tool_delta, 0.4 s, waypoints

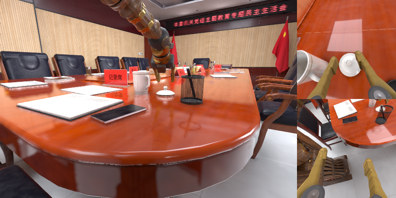R 225 -77 87, -58 68 44, 79 35 51, 100. L 77 62 674, 20 69 69, 96 0 -27, 48. Camera 141, 0 23 97, 100 1 0

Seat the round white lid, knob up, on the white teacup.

R499500500500500500500 L498500501500501500500
